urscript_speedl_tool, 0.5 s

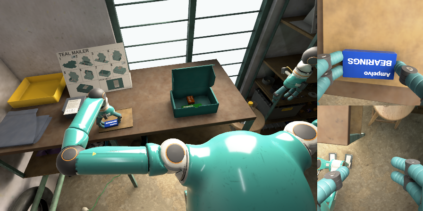R 558 602 583, -2 100 7, 96 0 27, 60, tips 0 -39 145, 12 38 146, -12 38 146. L -317 715 567, -3 99 13, 97 0 23, 70, tips 0 42 145, 12 -45 147, -12 -45 146. Base. Camera 1562, -5 72 69, 100 7 0

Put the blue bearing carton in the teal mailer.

speedl(in_tool([0.000, 0.000, 0.000, 0.00, 0.00, 0.00]), a=5) # right
rq_move(132) # right
set_thumb([0.000, 0.000, 0.000]) # right
set_index([0.000, 0.000, 0.000]) # right
set_middle([0.000, 0.000, 0.000]) # right
speedl(in_tool([0.018, 0.013, -0.161, 0.00, 0.02, 0.00]), a=5) # left
rq_move(144) # left
set_thumb([0.000, 0.000, 0.000]) # left
set_index([0.000, 0.000, 0.000]) # left
set_middle([0.000, 0.000, 0.000]) # left
set_base([0.000, 0.000, 0.000])
